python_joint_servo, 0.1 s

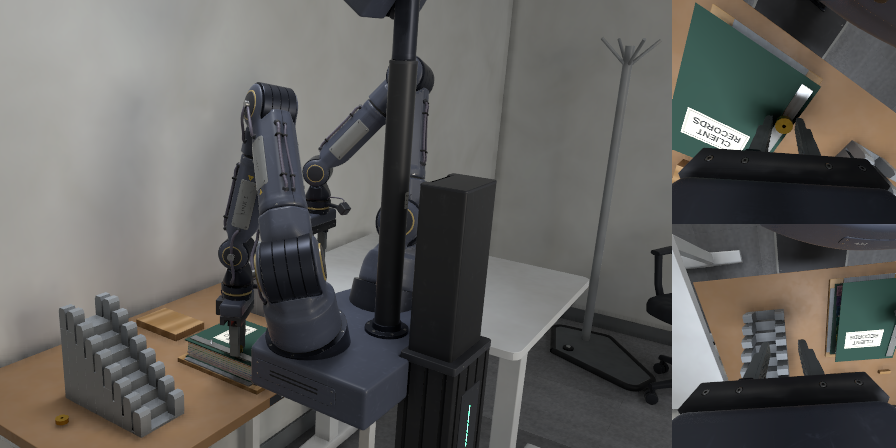R joints -18 11 -12 133 -27 42 27, 307 -201 211, 0 0 -100, -2 100 0, 40. L joints -52 54 -35 134 54 13 1, 292 96 79, 0 0 -100, -46 89 0, 32. Torso joints 576. Base. Camera -647 1079 746, 55 -79 -27, -81 -58 4
right.servo_j([-0.313, 0.186, -0.203, 2.321, -0.475, 0.736, 0.465])
right.gripper.move(0.040)
left.servo_j([-0.906, 0.946, -0.617, 2.331, 0.934, 0.223, 0.017])
left.gripper.move(0.032)
torso.move(0.576)
base.move(0.000, 0.000, 0.000)

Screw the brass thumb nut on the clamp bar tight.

left.servo_j([-0.977, 0.988, -0.695, 2.331, 1.104, 0.291, 0.331])
